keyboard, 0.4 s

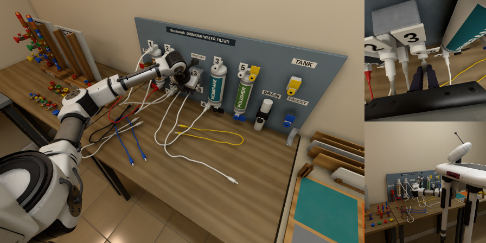R 21 524 697, 25 88 40, 85 -1 -53, 12. Base. Camera 684, -3 72 69, 100 4 0

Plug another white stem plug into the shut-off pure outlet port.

> d11 w16 x12
